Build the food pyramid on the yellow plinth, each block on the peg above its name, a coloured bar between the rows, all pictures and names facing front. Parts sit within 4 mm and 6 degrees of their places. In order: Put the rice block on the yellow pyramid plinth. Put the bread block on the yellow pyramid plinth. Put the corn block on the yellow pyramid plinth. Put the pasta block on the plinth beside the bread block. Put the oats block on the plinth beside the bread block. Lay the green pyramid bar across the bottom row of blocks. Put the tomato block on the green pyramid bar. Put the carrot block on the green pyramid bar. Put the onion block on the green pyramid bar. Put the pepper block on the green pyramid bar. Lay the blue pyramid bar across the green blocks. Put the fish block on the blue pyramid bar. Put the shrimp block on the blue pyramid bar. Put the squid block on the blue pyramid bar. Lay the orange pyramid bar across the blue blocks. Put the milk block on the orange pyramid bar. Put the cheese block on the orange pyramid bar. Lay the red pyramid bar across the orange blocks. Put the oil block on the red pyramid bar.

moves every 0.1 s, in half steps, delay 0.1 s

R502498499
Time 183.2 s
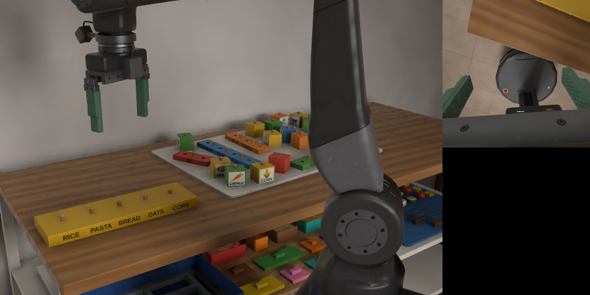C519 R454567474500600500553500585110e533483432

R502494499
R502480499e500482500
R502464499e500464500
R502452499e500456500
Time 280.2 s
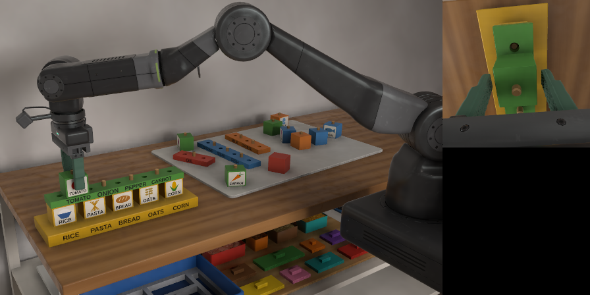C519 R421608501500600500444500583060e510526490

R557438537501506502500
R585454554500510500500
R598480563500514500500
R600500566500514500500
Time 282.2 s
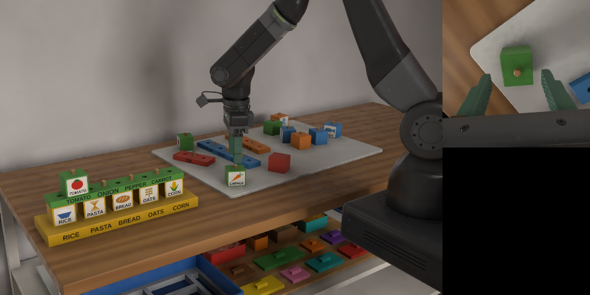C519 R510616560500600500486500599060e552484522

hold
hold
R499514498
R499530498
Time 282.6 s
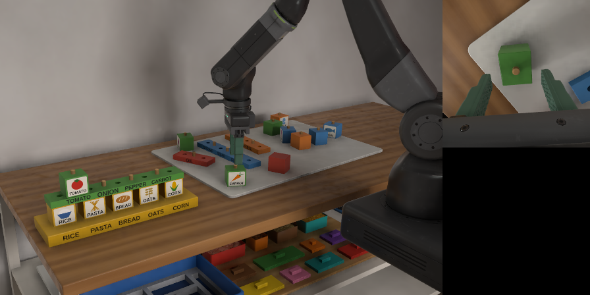C519 R510617560500600500486500599060e552484522

R499540498
R502542499
R503536498
R502524499
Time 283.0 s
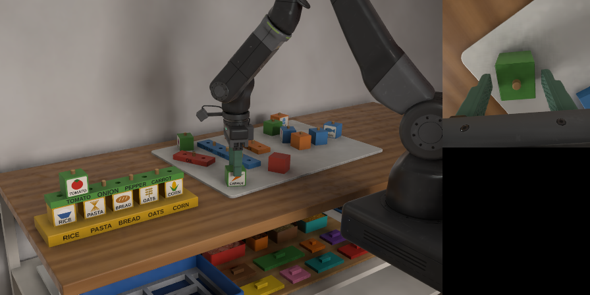C519 R509626560500600500486500599060e546489525

R503512501
R503502501
hold
hold
R502498499500500500460
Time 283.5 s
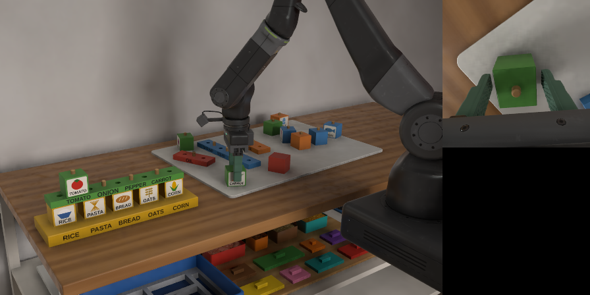C519 R509628560500600500486500599060e544491526

R502498499500500500460
R502498499500500500460
R502498499500500500460
R503498498501500502490
R504498499501500502490
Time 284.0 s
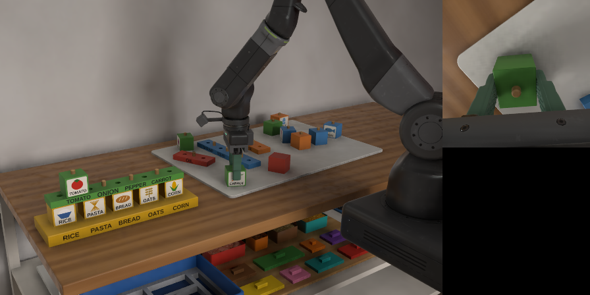C519 R509628560500600500486500599043e544491526

R502490499500500500490
R498474497
R488458489500498500500
R471448478500492500500
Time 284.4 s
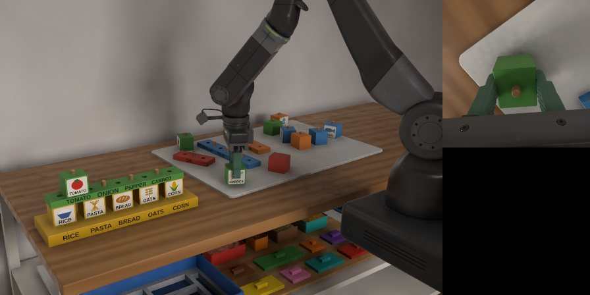C519 R509626560500600500486500599043e545489525

R452444467500486500500
R434444454500480500500
R422444446498476501500
R416448440498472501500
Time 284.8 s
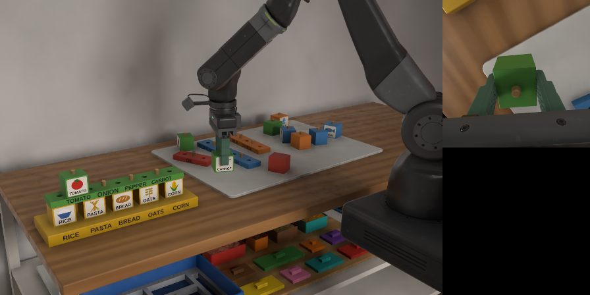C519 R499614553500600501476499597043e548485517

R412452438500472500500
R409456438500472500500
R409462438498474501500
R416472440498476501500
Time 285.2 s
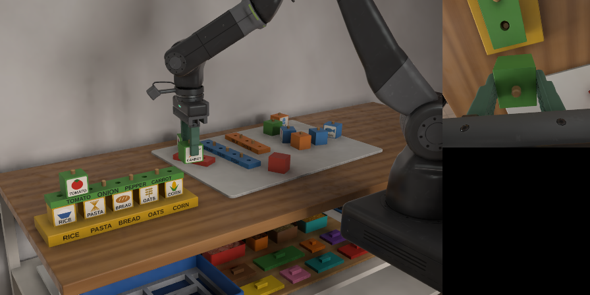C519 R479604540500600500456500590043e544487509

R432488451499484503500
R456510469499492503500
R477516484
R494510494500500500500
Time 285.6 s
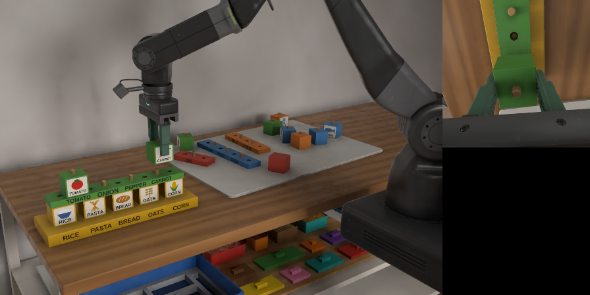C519 R463602529500600500445500583043e537492504

hold
hold
R503504501
R503510501
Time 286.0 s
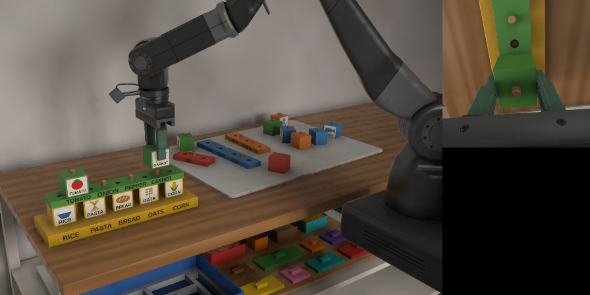C519 R462603528500600500445500583043e535493504

R502512499
R502512499
R503514501
R504512499
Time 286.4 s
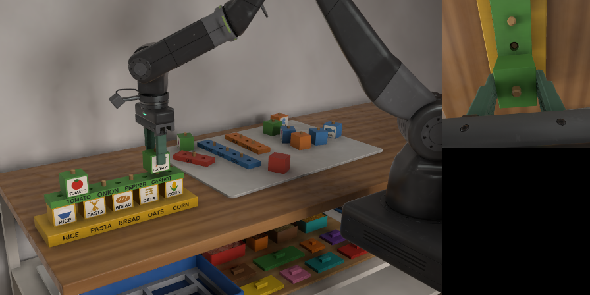C519 R462607528500600500445500583043e534494504

R503510501
R502508499
hold
hold
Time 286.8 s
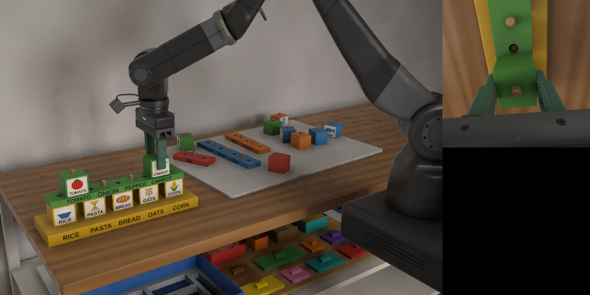C519 R462609528500600500445500583043e533495504

hold
R503498501500500500517
hold
hold
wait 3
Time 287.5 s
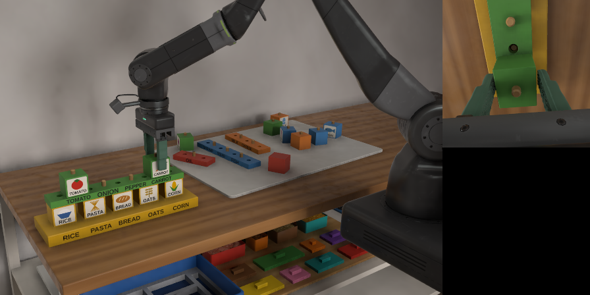C519 R462609529500600500445500583059e533495504

R503484498
R503458498
R500430507501504502500
R498408523500510500500
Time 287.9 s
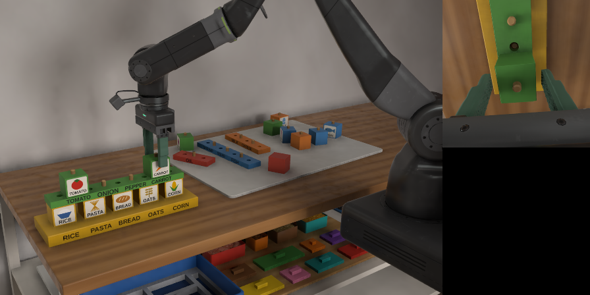C519 R462605528500600500445500583060e534494504

R491418549500524500500
R481454581500544500500
R478492598500558500500
R477516601500564500500
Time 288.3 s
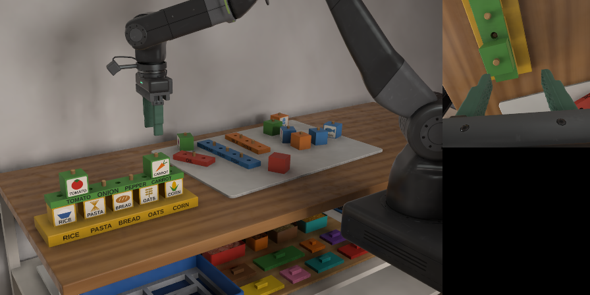C519 R459589539500600500462500592060e538491508

R479526595500566500500
R479530592500566500500
R481534591501566502500
R481536591501566502500
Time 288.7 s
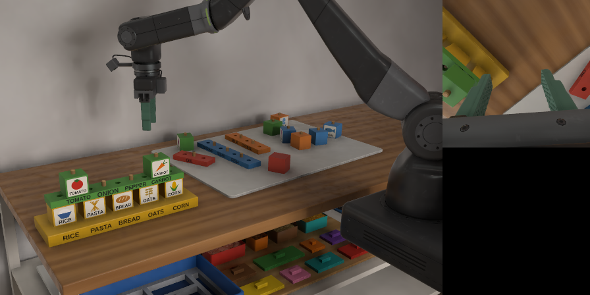C519 R454595561500600500511500599060e530502520

R480534590500562500500
R481534589500556500500
R484530577501544502500
R489522560501526502500
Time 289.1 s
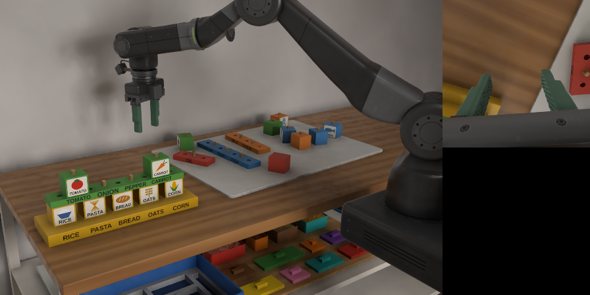C519 R449603581500600500555500583060e523517532

R492512536501512502500
R500504514
hold
hold
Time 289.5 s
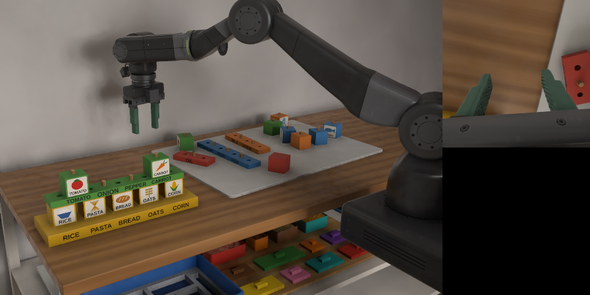C519 R447607590500600500566500575060e520525537

R502498499
R509500511500504500500
R522504531500510500500
R540508558500520500500
